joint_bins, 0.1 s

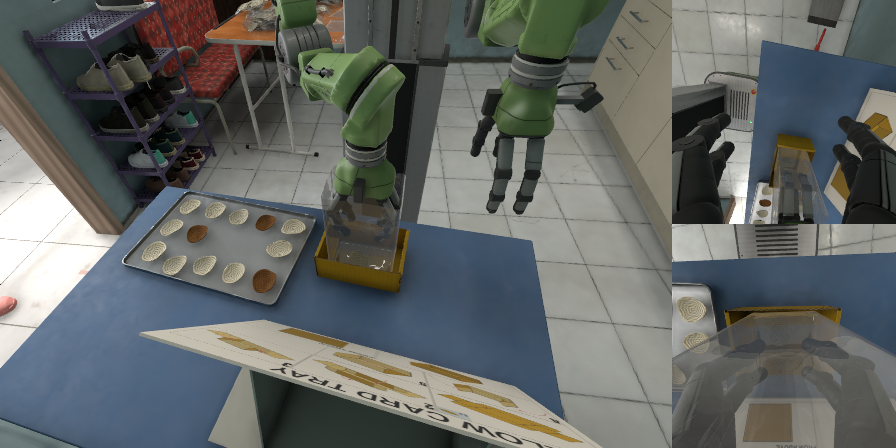R joints -35 -1 24 84 128 137 73, 412 30 114, 0 0 -100, 0 100 0, 40, tips 19 -28 147, 18 28 147, -18 29 147, -18 -28 147. L joints 6 -47 74 89 114 155 -63, 356 227 216, 0 0 -100, 99 15 0, 120, tips 19 68 146, 18 -68 147, -18 -68 147, -18 68 146. Torso joints 809. Base. Camera 814 107 555, -65 -21 -73, -26 97 -5

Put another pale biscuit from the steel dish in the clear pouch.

128 128 129 128 127 130 127 63 128 128 128 128 127 128 128 126 128 128 130 128 128 128 128 128 128 128 128 243 128 128 128 128 128 128 128 128 128 128 128 128 128 128 128 128
